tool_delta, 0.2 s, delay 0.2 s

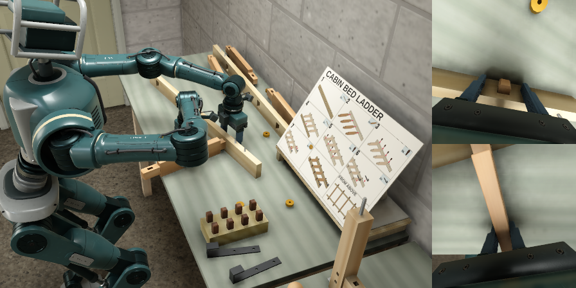R -87 928 1165, -1 100 0, 55 0 -84, 23. L 53 931 1258, -3 100 -1, 55 0 -83, 75. Base. Camera 964, 0 60 80, 100 0 0

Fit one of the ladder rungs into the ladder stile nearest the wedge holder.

R527501499500501500477 L495502501500499501500 B500500500
